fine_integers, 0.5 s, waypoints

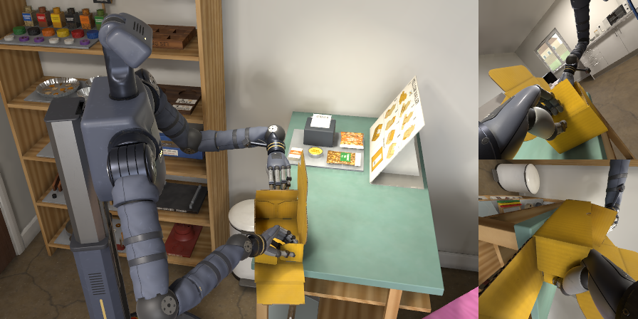R 481 -147 876, 82 -10 -56, 12 99 1, 0, tips 11 39 124, 22 51 126, 4 50 123, -12 50 120, -28 50 109. L 471 73 944, -7 -54 -84, 10 83 -55, 18, tips 15 -30 124, 21 -61 124, 4 -63 125, -12 -65 122, -28 -67 109. Base. Camera 207 -1282 1951, 9 84 -54, 99 -12 -2
48134,-14723,87558,1369,21658,-602,0,1118,3885,12355,2177,5086,12582,361,5048,12320,-1200,5023,12031,-2815,4952,10946,47070,7289,94419,-1741,-29709,8865,1772,1485,-2963,12423,2095,-6148,12440,408,-6321,12468,-1229,-6530,12183,-2764,-6687,10922,0,0,0

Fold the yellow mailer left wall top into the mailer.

48248,-14915,86064,1332,21562,-601,54,2047,7611,10264,1829,2644,11363,512,4311,11994,-1190,4849,11931,-2643,4725,10852,47511,5406,93274,-2435,-30570,5385,2150,1506,-2966,12414,2094,-6567,12618,410,-6588,12547,-1241,-6492,12203,-2740,-6731,10909,-1,0,2
